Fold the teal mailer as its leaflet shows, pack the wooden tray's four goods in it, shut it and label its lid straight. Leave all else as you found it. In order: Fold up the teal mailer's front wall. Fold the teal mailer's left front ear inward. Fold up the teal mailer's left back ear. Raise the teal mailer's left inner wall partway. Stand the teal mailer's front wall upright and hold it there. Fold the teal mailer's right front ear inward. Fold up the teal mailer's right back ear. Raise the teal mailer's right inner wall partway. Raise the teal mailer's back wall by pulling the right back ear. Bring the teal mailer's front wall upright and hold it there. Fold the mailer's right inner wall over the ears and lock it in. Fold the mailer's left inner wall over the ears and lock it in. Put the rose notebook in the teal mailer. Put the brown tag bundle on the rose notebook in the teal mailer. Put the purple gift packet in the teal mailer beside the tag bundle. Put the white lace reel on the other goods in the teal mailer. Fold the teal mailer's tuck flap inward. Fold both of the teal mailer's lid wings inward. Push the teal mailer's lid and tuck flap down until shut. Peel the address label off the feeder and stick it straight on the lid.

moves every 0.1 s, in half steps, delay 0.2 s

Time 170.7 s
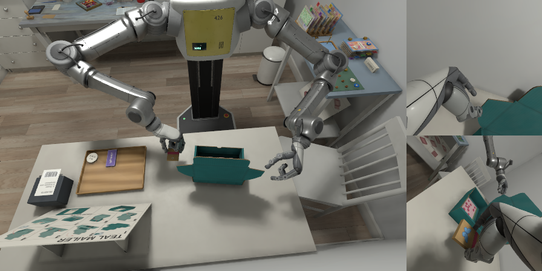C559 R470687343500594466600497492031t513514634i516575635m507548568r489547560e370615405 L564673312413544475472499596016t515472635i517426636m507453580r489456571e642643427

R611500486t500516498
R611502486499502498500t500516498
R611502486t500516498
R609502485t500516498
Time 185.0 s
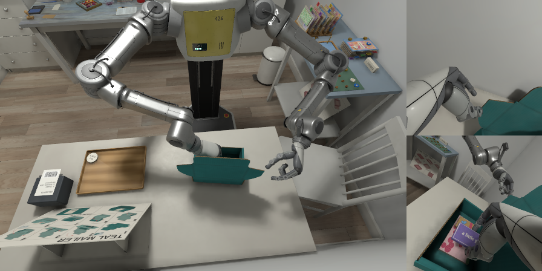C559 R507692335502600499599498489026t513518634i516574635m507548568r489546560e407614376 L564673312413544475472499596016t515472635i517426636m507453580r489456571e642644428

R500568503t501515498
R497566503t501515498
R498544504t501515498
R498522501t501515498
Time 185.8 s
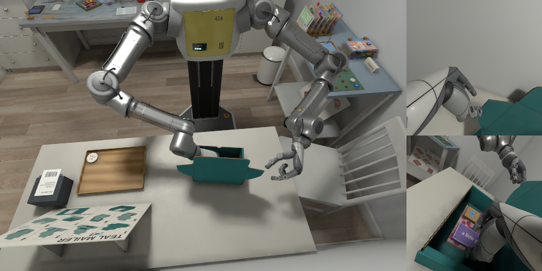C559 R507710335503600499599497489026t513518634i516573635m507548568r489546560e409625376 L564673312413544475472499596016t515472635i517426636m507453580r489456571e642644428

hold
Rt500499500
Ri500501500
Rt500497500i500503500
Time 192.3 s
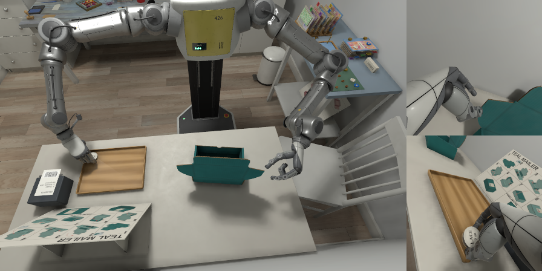C559 R361713347501600499563499423030t513517634i516580636m507547580r489544571e355609432 L564673313413544475472499596016t515472635i517426636m507453580r489456571e642644427

Rt501513498i502487497r500500497
Rt501514498m500500496r500500497
Rt501516498i501489498m500500497r500500497
Rt501516498m500500497r500500497
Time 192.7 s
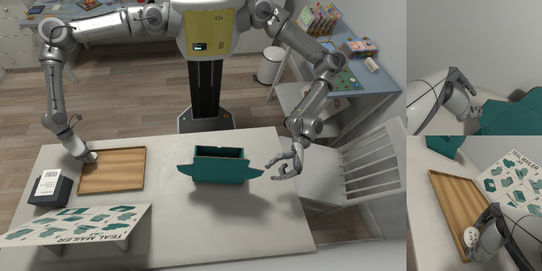C559 R361713347501600499563499423029t513517634i517577635m507547578r489544569e355609432 L564673313413544475472499596016t515472635i517426636m507453580r489456571e642644427

Rt501516498m500500497r500500497
Rt501516498i501489498m500500497r500500497
R504506502t501516498m500500497r500501497
R504496502t501516498m500500497r500501497
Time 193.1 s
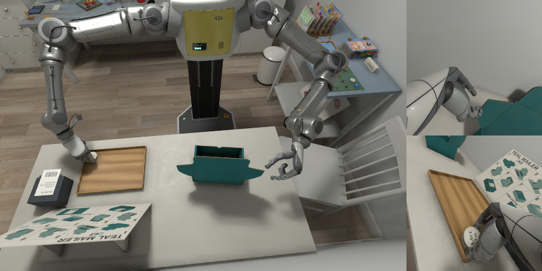C559 R361713347501600499563499423029t513517634i517577635m507547574r489544565e355609432 L564673313413544475472499596016t515472635i517426636m507453580r489456571e642643427

R504478502t501516498m500500497e500486500
R508440501t501517498i501488498m500500497r500501498e499460511
R521408503t501516498m500501498e498440523
R556416505500494500500t501515498r500501499
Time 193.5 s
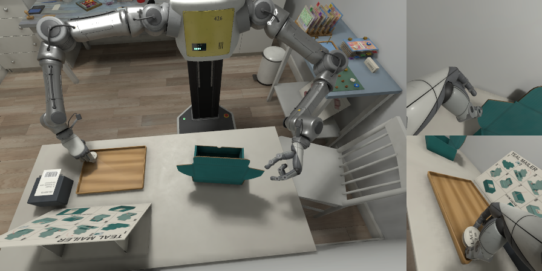C559 R361710347502600499564498423028t513518634i517577635m507547570r489545562e355608433 L564673312414544475472499596016t515472635i517426636m507453580r489456571e642644427

R588442503500490500500t501514497i502486497m500501499r499501499
R605468499500486500500t501514497
R611480499500482500500t501514497
R612484501500480500500t501515498
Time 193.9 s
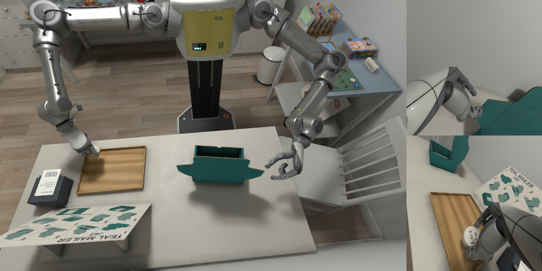C559 R375695347501600498567498426028t513519634i517578635m507548568r489546560e355597437 L564673313413544475472499596016t515472635i517426636m507453580r489456571e642643427

R612484501499480498500t501515498
R613486502499480498500t501515498
R613488502499480498500t501515498e514506460
R612486501500480500500t501515498
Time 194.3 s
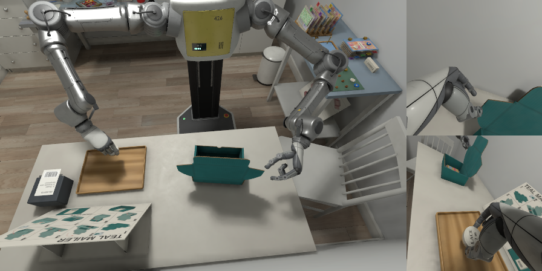C559 R399692346501600498577498436028t513519634i517578635m507549568r488546560e356596434 L564673312413544475472499596016t515472635i517426636m507453580r489456571e642643427

R612486501500480500500t501515498
R611488502500480500500t501515498
R611486502499480498500t501515498
R612486501500480497500t501515498e530516439
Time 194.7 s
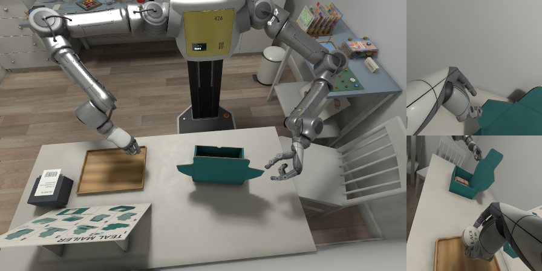C559 R423690346501600499586498449028t513519634i517578635m507549568r488546560e359598426 L564673312413544475472499596016t515472635i517426636m507453580r489456571e642644427

R611490499500482497500t501514498e536516434
R613492495500482500500t501515498
R613494495500480500500t501515497
R610494492499480498500t501515497
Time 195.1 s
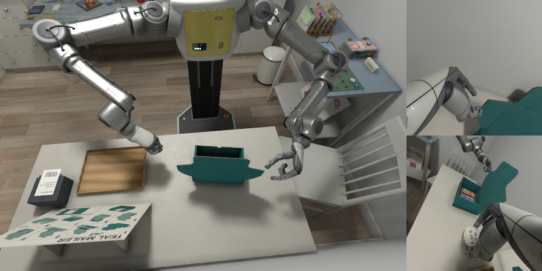C559 R447687345502600499592498461028t513519634i517578635m507549568r488546560e365601413 L564673312413544475472499596016t515472635i517426636m507453580r489456571e642643427

R610496489499480498500t501515498
R609500488499480498500t501514498e574522423
R609502485499482498500t501514498
R609502485500482500500t501515498
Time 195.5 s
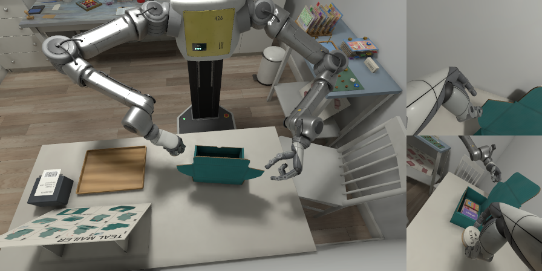C559 R471687343502600500597498476028t513519634i517578635m507549568r488546560e376607398 L564673312413544475472499596016t515472635i517426636m507453580r489456571e642643427

R609500485500484500500t501515498
R609502485497490500500t501515498e589518442 Le495500497
R607504485t501515498e589516450
R602512486t501515498e591522456
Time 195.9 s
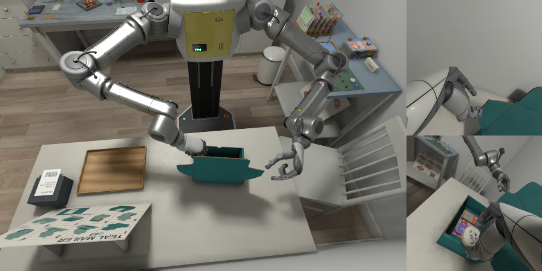C559 R494688339502600500599498488028t513519634i517578635m507549568r488546560e393611383 L564673312413544475472499596016t515472635i517426636m507453580r489456571e642644427

R591520487t501515498
R556512493t502515498
R517504499t502514498
hold
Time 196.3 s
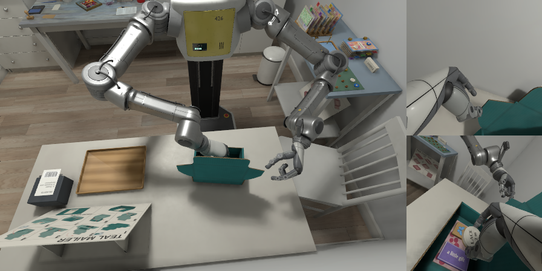C559 R516691335501600500599499489028t513519634i517578635m507549568r488546560e412615374 L564673312413543475472499596016t515472635i517426636m507453580r489456571e642644428

hold
Rt502515498
hold
R498502501
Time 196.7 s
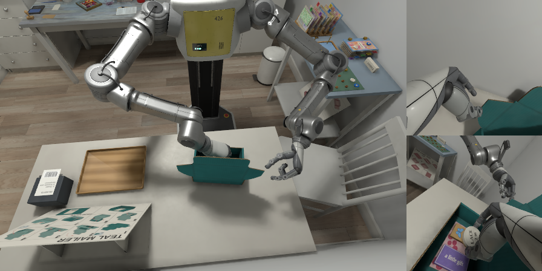C559 R516691335502600499599498489028t513519634i517578635m507549568r488546560e414616373 L564673313413544475472499596016t515472635i517426636m507453580r489456571e642644428

R496508498
R495534497
R496574498
R498582501
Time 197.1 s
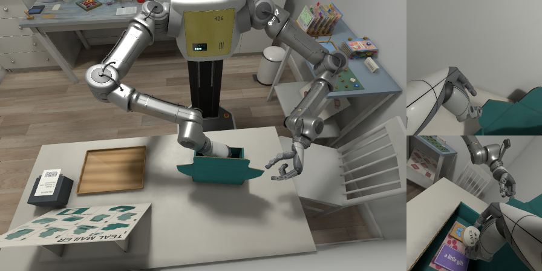C559 R516693334502600499599498489028t513519634i517578635m507549568r488546560e414616373 L564673312413543475472499596016t515472635i517426636m507453580r489456571e642644428

R500552503
R500520503
R497506503
R497502503t501507499i500493499
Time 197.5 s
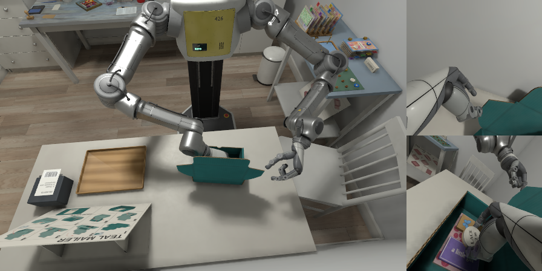C559 R516707334502600500599498489028t513519634i517578635m507549568r488546560e416626373 L564673312413544475472499596016t515472635i517426636m507453580r489456571e642644428

R498498501t500500501i500499500
Rt500499500i500501500
hold
Rt500500499i500501500
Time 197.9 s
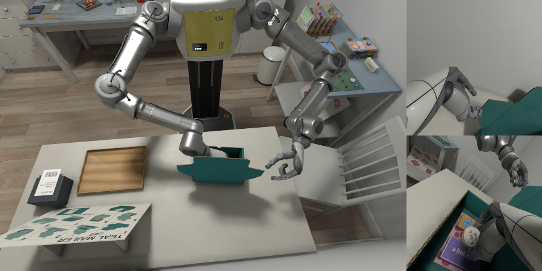C559 R516707334502600499599498489030t513517635i517579635m507549568r488546560e416626373 L564673312413544475472499596016t515472635i517426636m507453580r489456571e642644428

Ri500501500
Rt499496500i500505500m500500501r500500501
Ri500507500m500499506r500498505
Ri500505500m500498508r501497507
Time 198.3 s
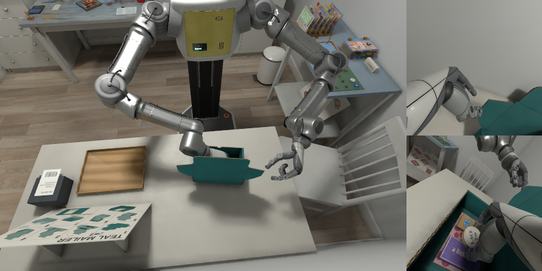C559 R516707334502600499599498489032t513516634i517581635m507549568r488546560e417626373 L564673312413543475472499596016t515472635i517426636m507453580r489456571e642644428

Rt500501500m500498508r501497507
Rm500500506r501499506
Rm500501504r500500504
hold
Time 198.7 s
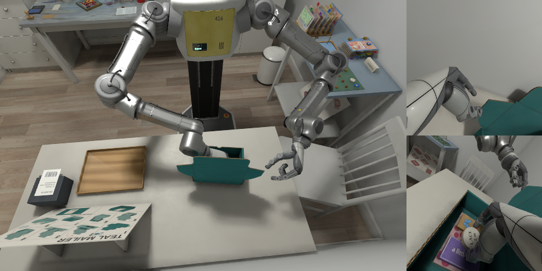C559 R516707334502600499599498489036t513514634i517586635m507546576r489543568e417626373 L564673312413543475472499596016t515472635i517426636m507453580r489456571e642644428

hold
R497482503m499500501e505488496
R497462503i500498500r500500501e497474497
R498432504t501503500i500495500e490456498
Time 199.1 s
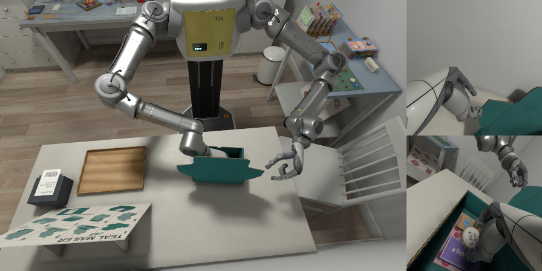C559 R516707334502600499599498489036t513515634i517586635m507547579r489543571e416626373 L564673312413544475472499596016t515472635i517426636m507453580r489456571e642644428

R496410508500502500500t501507500i500492500
R489410509499508496500t502509500i500490500
R483428511498516488500t502509500i500495500
R480446511499524483500t501507500i499495500
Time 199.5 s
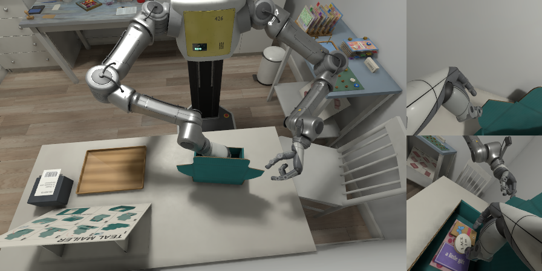C559 R516691334503600498599497487028t513519634i517580636m506547580r489543572e414617373 L564673312413543475472499596016t515472635i517426636m507453580r489456571e642644428

R480456511499528480500t500502500
R480462514499530480500t500499500i500499500
R481460515499530477500t500503499i501494499r500500499
R481460515499530477500t500501500i500498500r500500499
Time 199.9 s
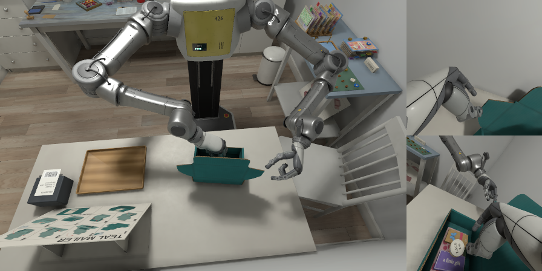C559 R512680336514599495594485470018t515526634i516575636m506547580r489543572e403615378 L564673312413543475472499596016t515472635i517426636m507453580r489456571e642644428

R481462515498530478500t500501500i500497500
R480462514498530478500t500506499i500494498m500500498r500500499
R482460510498532478500t500499500i499500500m501500500r500500501
R483460504498532478500t500499500i499503500m500500501r500500501
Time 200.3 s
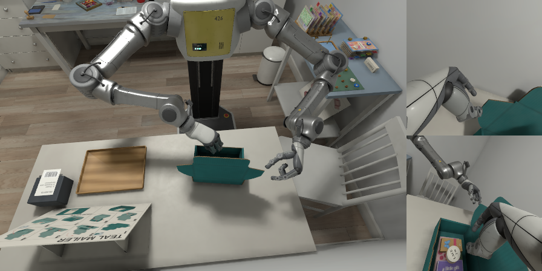C559 R509671339528596489582471450016t515527634i517572636m506547580r489543571e392626386 L564673312413543475472499596016t515472635i517426636m507453580r489456571e642644428

R484460500498530478500
R486462496498530478500
R488462492496530480500e505554519
R490462488496532480500e513550513
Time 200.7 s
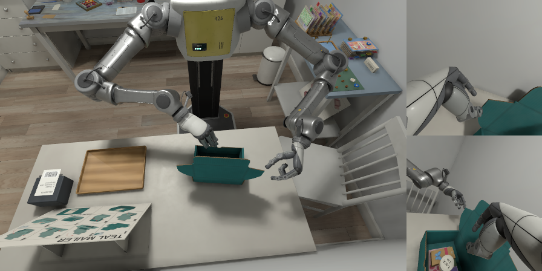C559 R506662339539590480563458434016t515528634i516573635m506547580r489543571e387638393 L564673312413544475472499596016t515472635i517426636m507453580r489456571e642644428

R493462485498532478500
R493464482498530478500
R493466479496530480500
R493466479496532480500
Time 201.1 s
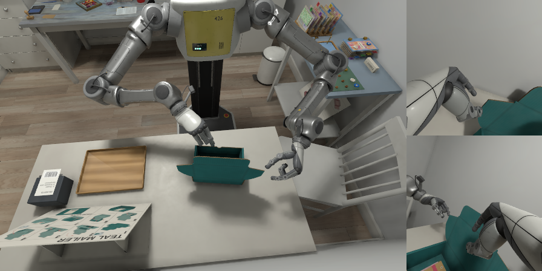C559 R504653335547583469539449423016t515528634i516573635m506547580r489543571e389649396 L564673312413544475472499596016t515472635i517426636m507453580r489456571e642644428

R493464479496532480500
R493466479498532478500
R494470474499530480500e543532493
R495478453499522486500e535514486
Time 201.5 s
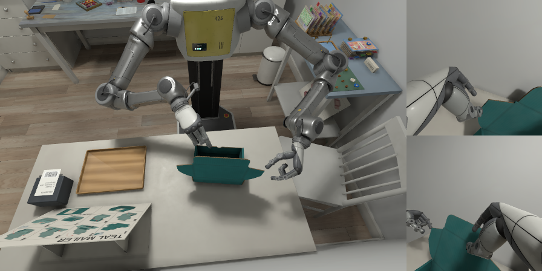C559 R503645330550575456513444418016t515527634i516573635m506547580r489543571e396659397 L564673312413544475472499596016t515472635i517426636m507453580r489456571e642644428

R495488437498514491500e527502486
R494496455
hold
hold
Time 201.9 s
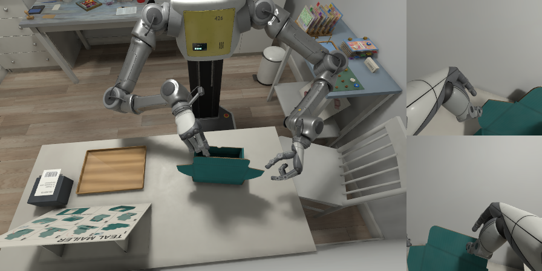C559 R502642319550570449496443418016t515527634i516574635m506547580r489543571e404662394 L564673312413544475472499596016t515472635i517426636m507453580r489456571e642644428

hold
R500522500500502500500i500499500
R499542496500504500500t501504500i500496500
R497532497
